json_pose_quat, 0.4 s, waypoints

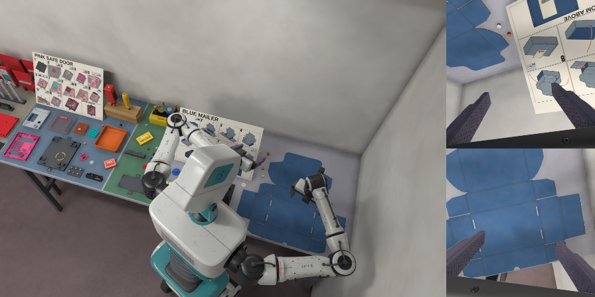R 483 -221 196, 14 1 -99, 7 -100 0, 128. L 498 103 249, 79 4 -62, -8 100 -4, 111. Base. Camera -284 -373 1696, 41 34 -84, 66 -75 2
{"right": {"position": [0.483, -0.221, 0.196], "rotation": [0.002, -0.997, -0.037, -0.069], "gripper": 0.128}, "left": {"position": [0.498, 0.103, 0.249], "rotation": [0.439, -0.048, 0.897, -0.001], "gripper": 0.111}, "base": [0.000, 0.000, 0.000]}

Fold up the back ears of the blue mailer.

{"right": {"position": [0.571, -0.277, 0.154], "rotation": [0.008, -0.990, -0.126, -0.068], "gripper": 0.050}, "left": {"position": [0.491, 0.062, 0.158], "rotation": [0.150, -0.162, 0.975, 0.000], "gripper": 0.048}}
